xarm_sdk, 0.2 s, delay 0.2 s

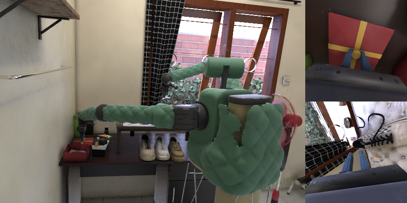R 697 -23 1183, 62 -34 -71, -62 34 -71, 20. L 1014 569 757, 0 0 -100, -93 36 0, 24. Base. Camera -768 944 1457, 85 -50 -19, -50 -87 6
right.set_servo_cartesian([696.7, -23.1, 1182.6, -134.9, 0.1, -119.1])
right.set_gripper_position(151)
left.set_servo_cartesian([1014.4, 568.9, 756.9, 179.8, -0.2, -111.2])
left.set_gripper_position(183)
base.move(0.0, 0.0, 0.0)

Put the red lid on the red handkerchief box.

right.set_servo_cartesian([696.8, -23.0, 1182.4, -134.9, 0.0, -119.1])
left.set_servo_cartesian([1015.1, 568.6, 768.4, 179.8, -0.2, -111.1])
left.set_gripper_position(0)
